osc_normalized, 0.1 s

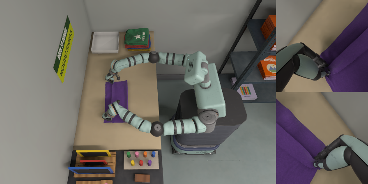R 766 -184 820, -21 -1 -98, 98 0 -21, 0, tips 12 32 105, 18 41 105, 3 40 105. L 759 131 821, -21 0 -98, -98 0 21, 0, tips 12 -32 104, 18 -41 105, 5 -40 104. Base. Camera 543 697 2129, 1 -52 -86, -100 0 -1

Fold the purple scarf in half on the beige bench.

[-0.003, 0.001, 0.000, 0.001, -0.026, 0.000, 1.00, -0.005, -0.106, 0.022, 0.006, 0.096, 0.019, -0.003, 0.082, 0.013, -0.003, 0.000, 0.001, 0.002, -0.023, -0.001, 0.94, -0.006, 0.097, 0.022, 0.005, -0.091, 0.019, -0.001, -0.072, 0.009, 0.000, 0.000, 0.000]
